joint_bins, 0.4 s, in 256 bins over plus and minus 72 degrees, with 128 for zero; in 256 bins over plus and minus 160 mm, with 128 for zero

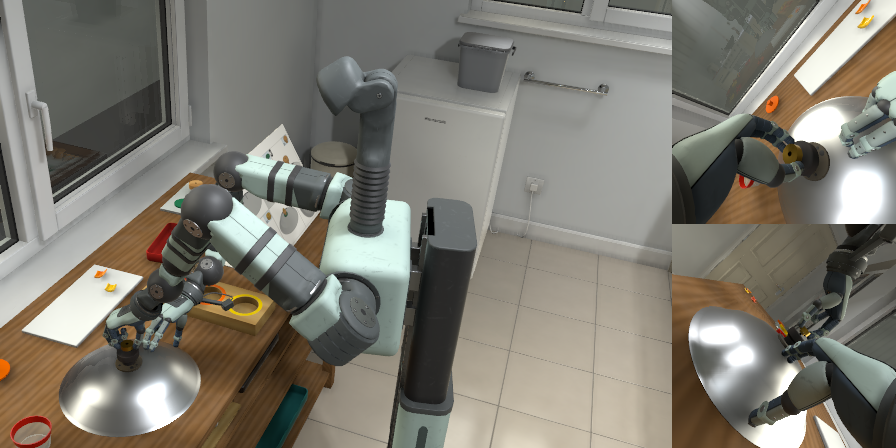R joints 101 8 -5 98 -68 15 -79, 482 -55 43, 23 44 -87, 39 77 50, 80, tips 13 -7 104, 20 86 105, 5 86 105, -8 34 56. L joints 130 -8 31 105 30 11 14, 526 37 118, 0 1 -100, -100 3 0, 23, tips 13 -22 104, 20 -58 106, 5 -58 106, -9 -36 47. Torso joints 687. Base. Camera 43 1144 1131, 5 -86 -51, -99 -10 7

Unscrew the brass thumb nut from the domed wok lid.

128 128 128 128 128 128 128 206 128 128 128 128 128 128 128 128 128 128 128 128 122 149 111 119 70 104 32 119 128 134 128 127 122 127 128 121 127 128 130 132 129 128 128 128
